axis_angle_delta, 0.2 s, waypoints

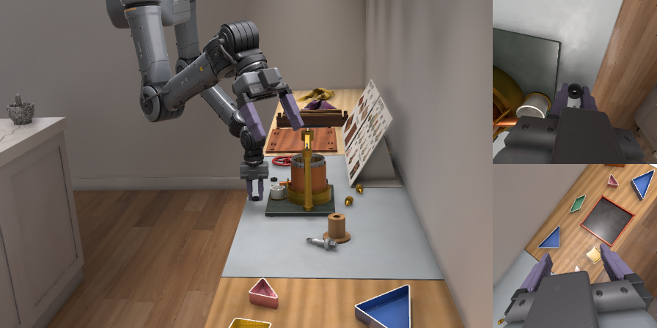R 406 -597 475, 39 -38 -84, -69 -72 0, 94. L 266 124 48, 0 0 -100, -100 0 0, 26. Base. Camera 488 -1705 758, -13 94 -30, 99 12 -5

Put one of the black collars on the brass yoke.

right position: 0.0 0.0 0.0
left position: 1.3 -0.4 5.0; rotation: 0.07 0.99 0.08 0.1; gripper: 0.0
base: 0.0 0.0 0.0
